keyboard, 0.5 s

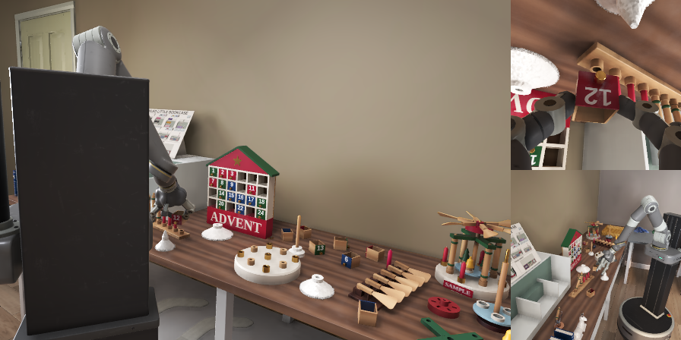R -287 402 1246, 5 78 62, -100 -1 9, 37, tips 0 -32 176, 30 95 176, 0 28 178, -30 95 176. Base. Camera 517, 1 16 99, 100 -5 0

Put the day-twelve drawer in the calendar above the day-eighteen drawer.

> d110 r43 s7 k1 e3 x15
